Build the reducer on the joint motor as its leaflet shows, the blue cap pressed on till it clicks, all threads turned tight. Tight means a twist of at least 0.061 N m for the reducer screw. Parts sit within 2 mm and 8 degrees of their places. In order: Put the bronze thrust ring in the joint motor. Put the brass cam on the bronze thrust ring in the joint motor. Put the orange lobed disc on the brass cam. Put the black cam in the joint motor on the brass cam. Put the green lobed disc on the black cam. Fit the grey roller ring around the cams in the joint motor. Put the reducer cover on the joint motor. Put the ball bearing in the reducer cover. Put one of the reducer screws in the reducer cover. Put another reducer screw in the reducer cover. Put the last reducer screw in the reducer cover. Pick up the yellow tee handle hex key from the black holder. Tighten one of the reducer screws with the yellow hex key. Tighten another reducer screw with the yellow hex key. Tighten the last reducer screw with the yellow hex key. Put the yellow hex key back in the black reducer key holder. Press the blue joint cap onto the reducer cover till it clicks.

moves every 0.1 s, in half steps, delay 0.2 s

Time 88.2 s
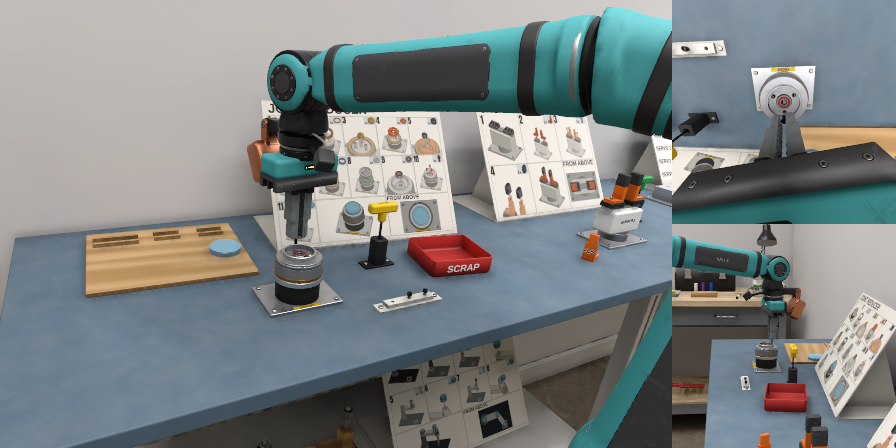C522 R492578426500600500422500438007

R501514498
R501514498
R501512498
hold
hold
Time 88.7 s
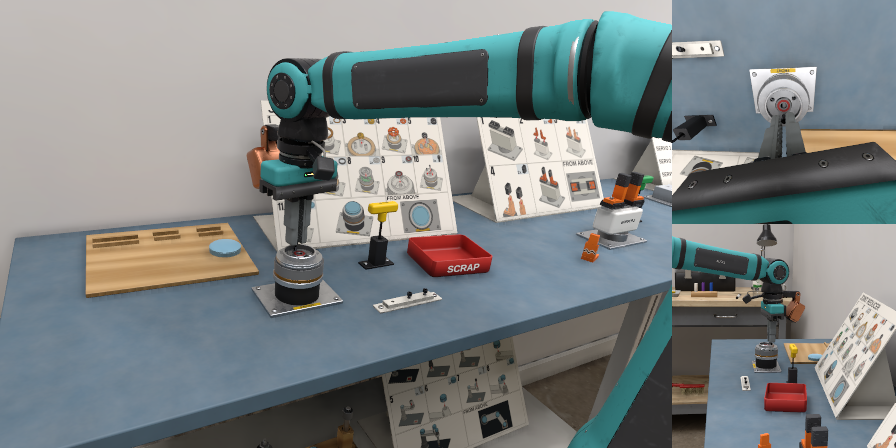C522 R492582426500600500422500438007

hold
hold
R501498498500500500510
R501498498500500500509
hold
hold
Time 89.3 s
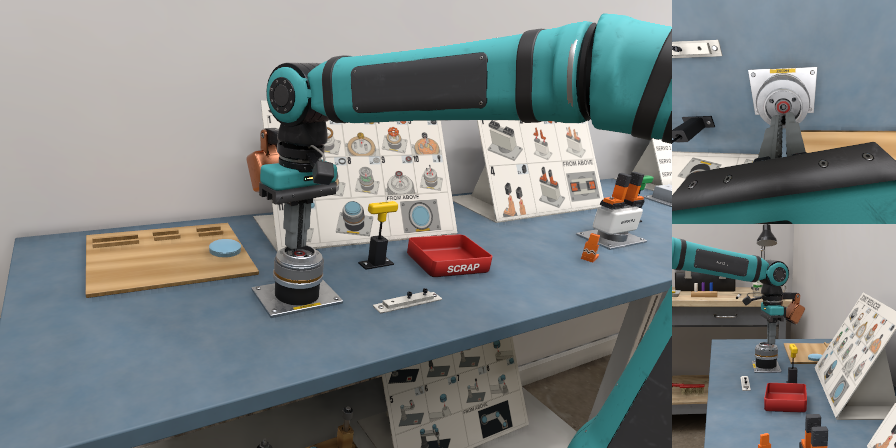C522 R491582426500600500422500438017

R503494500
R503488500
R514480498500498500500
R535474497500492500500
R565478496502484501508
R595488495502472501500
